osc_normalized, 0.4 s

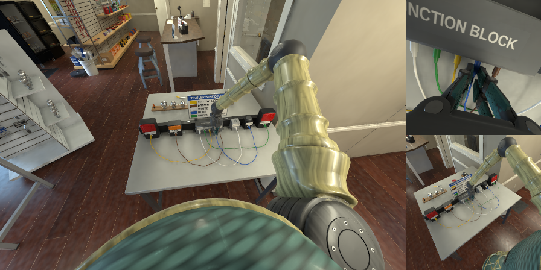R 763 -445 55, 0 0 -100, -30 -95 0, 11. Base. Camera 122 -34 842, 61 -29 -74, -43 -90 0

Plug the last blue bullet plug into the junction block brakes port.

[0.080, -0.022, 0.003, 0.000, 0.000, 0.000, 1.00, 0.000, 0.000, 0.000]
